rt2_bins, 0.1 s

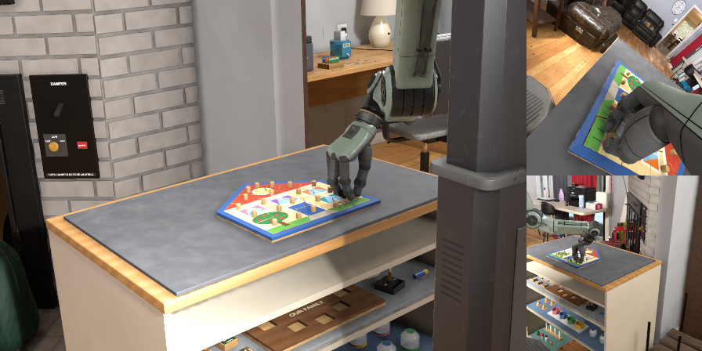R 467 -145 41, 0 0 -100, -4 100 0, 9, tips 19 42 149, 31 70 150, 8 72 150, -13 49 76. Base. Camera -801 851 615, 82 -48 -31, -52 -85 -5

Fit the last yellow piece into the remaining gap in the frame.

0 128 128 128 128 128 128 221 128 128 128 128 128 128 128 128 128 128 128 128 128 128 128
